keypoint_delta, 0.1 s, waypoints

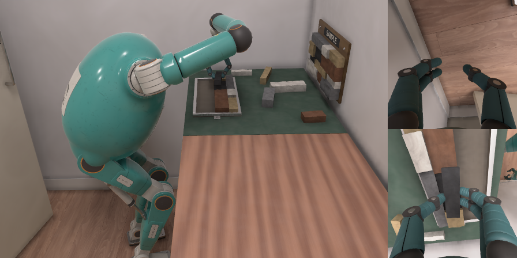R 89 597 1568, 0 100 -1, -99 0 14, 23, tips 0 -21 145, 12 19 146, -12 19 146. L -503 1236 1741, -4 100 6, -27 5 -96, 40, tips 0 29 146, 12 -28 147, -12 -28 147. Base. Camera 1484, -2 49 87, 100 3 0

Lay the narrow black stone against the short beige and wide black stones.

R473502543486500506514500499t500523489i500481493m500482493 L500500500500500505498500496t500501499i500500500m500500500 B500500500
